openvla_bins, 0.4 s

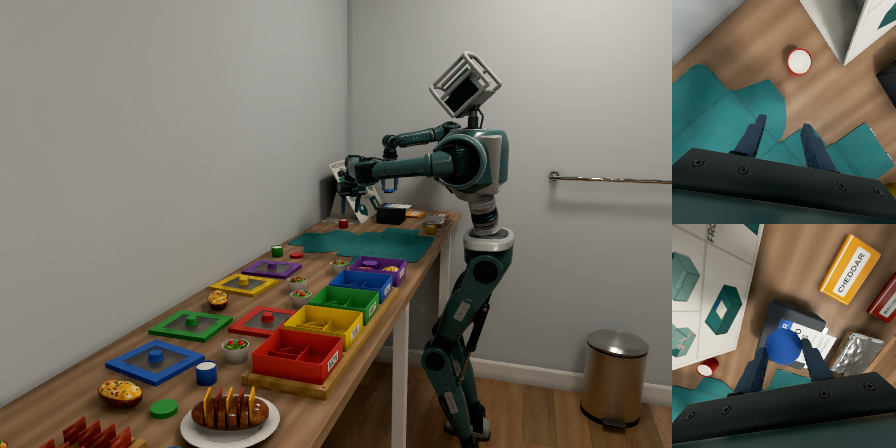R 244 -165 2510, 0 98 22, 97 -5 23, 47. L 57 -59 2299, -7 90 43, 95 -8 31, 49. Base. Camera 553, -1 -97 -23

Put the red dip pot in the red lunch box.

129 127 129 128 128 128 87 115 133 182 143 63 121 113 128 128 128
